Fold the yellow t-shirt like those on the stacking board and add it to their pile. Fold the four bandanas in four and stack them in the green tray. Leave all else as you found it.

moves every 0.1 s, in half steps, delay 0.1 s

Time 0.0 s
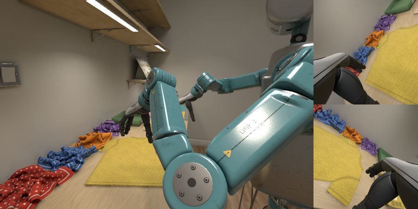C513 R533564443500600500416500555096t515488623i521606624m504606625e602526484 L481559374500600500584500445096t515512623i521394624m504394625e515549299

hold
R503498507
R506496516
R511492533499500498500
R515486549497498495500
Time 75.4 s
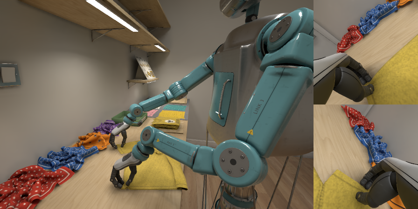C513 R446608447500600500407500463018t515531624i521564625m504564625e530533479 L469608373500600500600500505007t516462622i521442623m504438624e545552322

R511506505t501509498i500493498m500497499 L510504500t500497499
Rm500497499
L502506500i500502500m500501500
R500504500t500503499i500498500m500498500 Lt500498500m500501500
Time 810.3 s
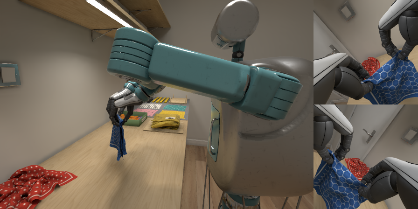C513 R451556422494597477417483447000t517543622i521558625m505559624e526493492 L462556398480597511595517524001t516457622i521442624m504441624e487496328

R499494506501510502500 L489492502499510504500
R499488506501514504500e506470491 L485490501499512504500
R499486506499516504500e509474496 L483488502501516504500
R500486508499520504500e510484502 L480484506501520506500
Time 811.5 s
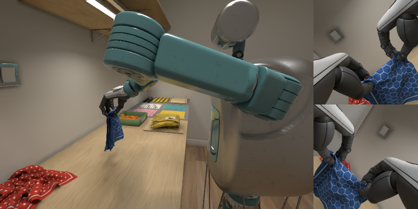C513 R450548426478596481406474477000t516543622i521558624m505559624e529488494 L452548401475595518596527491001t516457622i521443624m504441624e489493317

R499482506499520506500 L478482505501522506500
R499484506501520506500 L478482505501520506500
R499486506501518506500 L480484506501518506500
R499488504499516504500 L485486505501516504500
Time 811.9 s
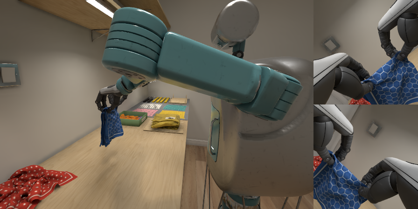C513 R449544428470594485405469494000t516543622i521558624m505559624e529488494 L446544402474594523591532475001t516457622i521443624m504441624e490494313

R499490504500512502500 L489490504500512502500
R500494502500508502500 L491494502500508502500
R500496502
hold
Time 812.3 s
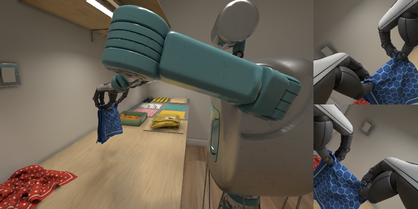C513 R449541429466593487406466503000t516543622i521558624m505559624e529487493 L444541403474593525588534467001t516457622i521443624m504441624e490494311

hold
hold
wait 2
B500496500
B500489500
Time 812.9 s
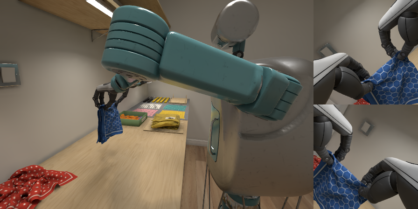C513 R449541429466593487406466503000t516543622i521558624m505559624e529487493 L444541403473593525588534466001t516457622i521443624m504441624e490494311

B500482500
B500474499
B500467499
B500461500
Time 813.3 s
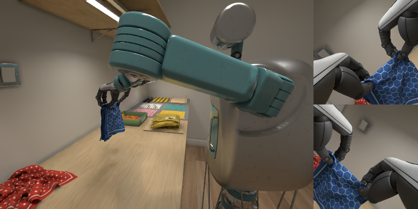C513 R450541434466593487406466503000t516543622i521558624m505559624e530487500 L445541408474593525588534466001t516457622i521443624m504441624e491494318

B500455500
B500449499
B500444499
B499440499
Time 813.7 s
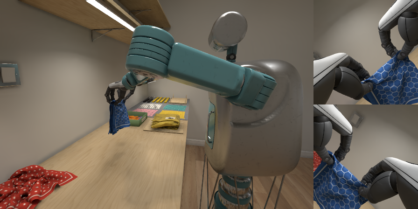C513 R454541455466593488406466503000t516543622i521558624m505559624e534487519 L449541429474593525588534466001t516457622i521443624m504441624e495494337

B499437499
B500434499
B500431499
B500430499
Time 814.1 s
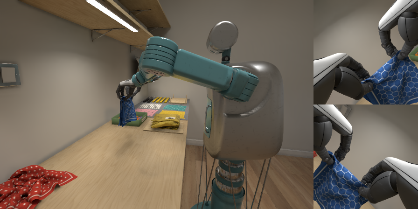C513 R460541482466593488406466504000t516543622i521558624m505559624e541487546 L455541457474593525588534466001t516457622i521443624m504441624e501494364

B500429499
B500429499
B499430499
B499432499
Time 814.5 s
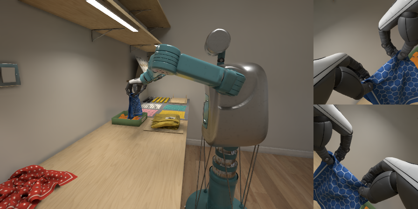C513 R467541514466593488406466504000t516543622i521558624m505559624e547487577 L461541488474593525587534466001t516457622i521443624m504441624e507494395

B500435499
B500438499
B500442499
B500447499
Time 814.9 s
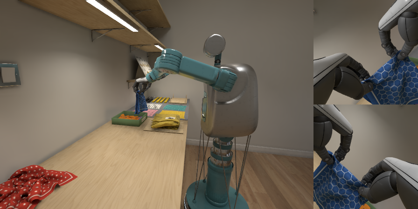C513 R473541543466593488406466504000t516543622i521558624m505559624e554487606 L468541517474593525587534465001t516457622i521443624m504441624e513494424

R500500498 B500452499
B500458499
B500464500
B500471500
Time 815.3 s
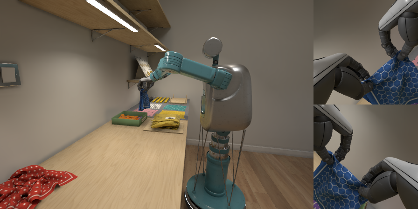C513 R478541564466593488406466504000t516543622i521558624m505559624e559487627 L472541539474593525587534465001t516457622i521443624m504441624e517494445

B500478500
B500485499
B500493500
hold
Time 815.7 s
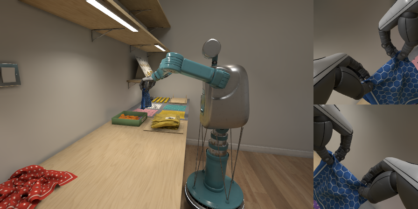C513 R480541574466593488406466505000t516543622i521558624m505559624e561487637 L475541549474593525587534465001t516457622i521443624m504441624e519494456

hold
hold
hold
hold
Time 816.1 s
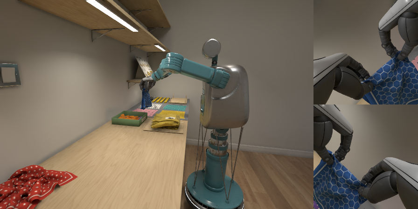C513 R480541574466593488406466504000t516543622i521558624m505559624e561487637 L475541549474593526587534465001t516457622i521443624m504441624e520494456

hold
hold
hold
hold
R500508500e493530511 L500506500e491528496
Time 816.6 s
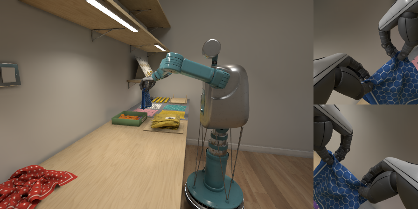C513 R480541574466593488406466504000t516543622i521558624m505559624e561487637 L475541549474593525587534465001t516457622i521443624m504441624e520494456

R498522500e484578523 L498522501e483576494
R498542500e481616528 L498540501e477612493
R496552501500500498500e480630524 L496554501500500498500e479626495
R498546501e482608516 L498546500e482606498
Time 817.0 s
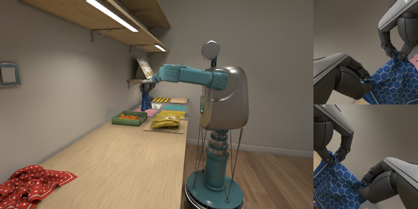C513 R480547574467593488406467504000t516543622i521558624m505559624e559501641 L474547549474593525587534465001t516457622i521443624m504441624e517507455

R500540502e485596513 L500540500500500500500e483592502
R500544500e484600508 L500544500e485596505
R500544500e484594506 L500542500e486590505
R500540500e485588505 L500540500e486586507
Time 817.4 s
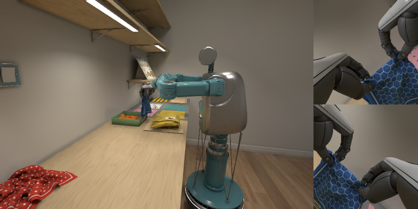C513 R479557575467594488406467504000t516543622i521558624m505559624e555523644 L474557549475593525588533465001t516457622i521443624m504441624e513529455

R502540499e483596502 L502540500e487592511
R500542500e482602498 L500542500e489598514
R500532500e481598493 L500532500e490594518
R502516499500500502500e482588488 L504518499500500502500e491582522
